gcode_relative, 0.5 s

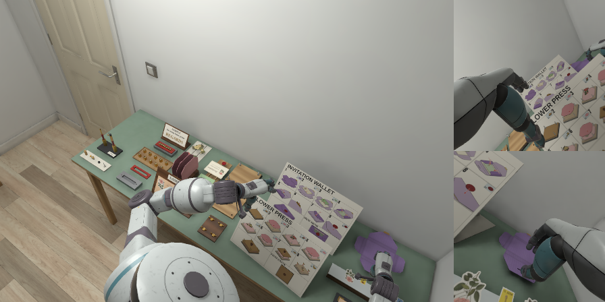R 922 -263 79, 35 8 -93, 90 24 36, 43, tips 21 27 153, 30 90 155, 6 90 154. L 617 237 357, 33 1 -94, -94 14 -32, 119, tips 21 14 152, 30 -130 154, 6 -130 154. Base. Camera -32 -202 1466, 48 49 -73, 74 -67 4

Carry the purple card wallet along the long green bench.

T1 G91 G1 X-0.3 Y0.2 Z-6.4 A0.0 B0.0 C0.0 S42.8
